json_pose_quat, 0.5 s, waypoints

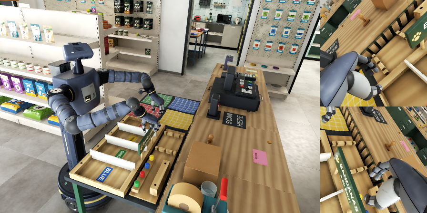R 660 -134 228, -2 2 -100, 74 67 0, 44, tips 14 17 124, 24 76 126, 6 76 125, -10 40 66, -21 39 60. L 583 149 178, -1 0 -100, -99 12 1, 30, tips 15 -24 125, 24 -69 126, 6 -69 126, -10 -40 66, -21 -39 60. Base. Camera 1057 -1026 929, -31 82 -49, 92 39 5
{"right": {"position": [0.660, -0.134, 0.228], "rotation": [0.012, -0.405, -0.914, -0.006], "gripper": 0.044, "thumb": [0.014, 0.017, 0.124], "index": [0.024, 0.076, 0.126], "middle": [0.006, 0.076, 0.125], "ring": [-0.010, 0.040, 0.066], "little": [-0.021, 0.039, 0.060]}, "left": {"position": [0.583, 0.149, 0.178], "rotation": [0.002, 0.663, -0.749, -0.002], "gripper": 0.030, "thumb": [0.015, -0.024, 0.125], "index": [0.024, -0.069, 0.126], "middle": [0.006, -0.069, 0.126], "ring": [-0.010, -0.040, 0.066], "little": [-0.021, -0.039, 0.060]}, "base": [0.000, 0.000, 0.000]}

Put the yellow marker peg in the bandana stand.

{"right": {"position": [0.678, -0.154, 0.231], "rotation": [0.000, -0.191, -0.982, -0.001], "thumb": [0.015, 0.017, 0.124]}, "left": {"position": [0.584, 0.149, 0.178], "gripper": 0.029, "thumb": [0.015, -0.025, 0.125], "index": [0.024, -0.068, 0.126], "little": [-0.021, -0.040, 0.059]}, "base": [0.000, 0.000, 0.001]}
